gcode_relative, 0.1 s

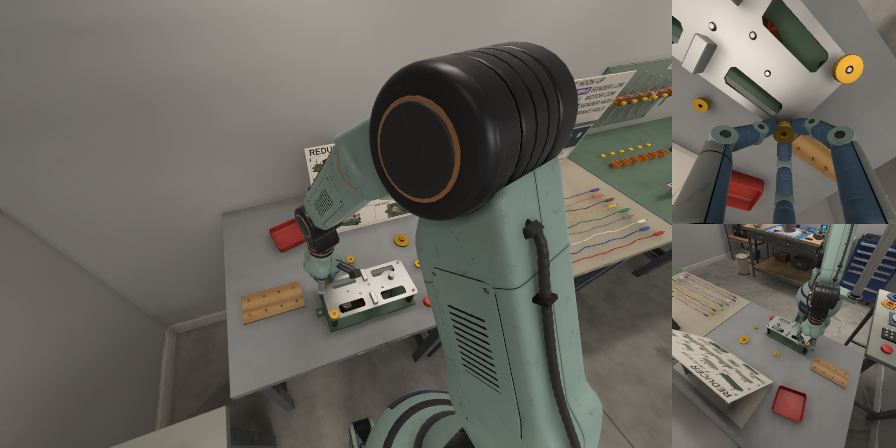R 385 172 89, -1 0 -100, -33 94 0, 20, tips 0 -18 146, 16 9 146, -15 9 146. Base. Camera 46 197 715, 64 -11 -76, -17 -99 0

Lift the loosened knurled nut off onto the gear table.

G91 G1 X0.0 Y0.4 Z0.1 A0.0 B0.0 C12.3 S4.5
